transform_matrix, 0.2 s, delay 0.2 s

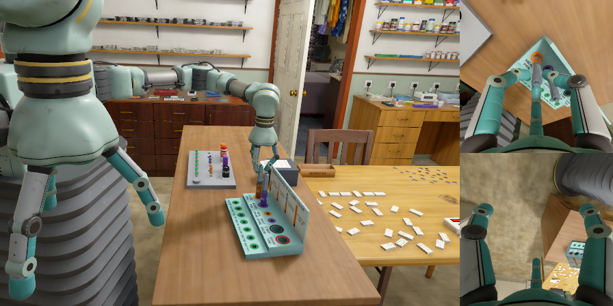R 379 -359 381, 0 0 -100, 0 100 0, 142, tips 0 -82 147, 71 41 147, -71 41 147. L 539 365 151, 0 0 -100, 99 17 1, 24, tips 0 20 147, 17 -10 146, -17 -10 147. Base. Camera 579 -617 592, -14 92 -37, 98 17 4
right matrix: -1.000 0.001 0.000 0.379 0.001 1.000 0.001 -0.359 0.000 0.001 -1.000 0.381; gripper: 0.142; thumb: 0.000 -0.082 0.147; index: 0.071 0.041 0.147; middle: -0.071 0.041 0.147
left matrix: -0.167 0.986 0.004 0.539 0.986 0.167 0.004 0.365 0.003 0.005 -1.000 0.151; gripper: 0.024; thumb: 0.000 0.020 0.147; index: 0.017 -0.010 0.146; middle: -0.017 -0.010 0.147
base: 0.000 0.000 0.000

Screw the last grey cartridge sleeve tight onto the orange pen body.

left matrix: -0.898 0.440 0.007 0.539 0.440 0.898 0.004 0.365 -0.005 0.007 -1.000 0.151; thumb: 0.000 0.019 0.146; middle: -0.017 -0.010 0.146
